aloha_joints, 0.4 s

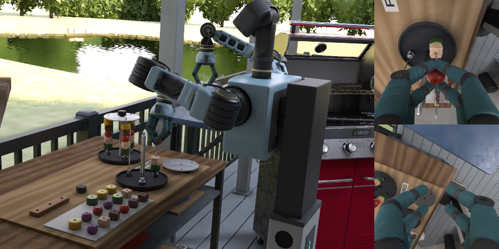R joints 123 68 -97 94 -76 112 -1, 442 -373 338, -1 0 -100, -88 -48 0, 27, tips 19 -22 131, 19 22 131, -19 22 131, -19 -22 131. L joints 106 2 -106 82 -74 95 -99, 429 -1 170, -3 31 -95, -100 -8 1, 0, tips 19 3 131, 19 -7 131, -19 -8 131, -19 6 132. Torso joints 743. Base. Camera -467 1403 639, 47 -85 -24, -87 -50 6
[1.853, 0.029, -1.855, 1.439, -1.293, 1.653, -1.727, 0.00, 0.019, 0.003, 0.131, 0.019, -0.007, 0.131, -0.019, -0.008, 0.131, -0.019, 0.006, 0.132, 2.140, 1.181, -1.692, 1.636, -1.319, 1.962, -0.009, 0.24, 0.019, -0.022, 0.131, 0.019, 0.022, 0.131, -0.019, 0.022, 0.131, -0.019, -0.022, 0.131, 0.743, 0.000, 0.000, 0.000]

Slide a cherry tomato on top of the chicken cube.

[1.772, -0.026, -1.922, 1.396, -1.349, 1.609, -1.712, 0.14, 0.019, 0.017, 0.131, 0.019, -0.017, 0.131, -0.019, -0.017, 0.131, -0.019, 0.016, 0.132, 2.141, 1.182, -1.692, 1.636, -1.318, 1.962, -0.009, 0.24, 0.019, -0.022, 0.131, 0.019, 0.022, 0.131, -0.019, 0.022, 0.131, -0.019, -0.022, 0.131, 0.743, 0.000, 0.000, 0.000]
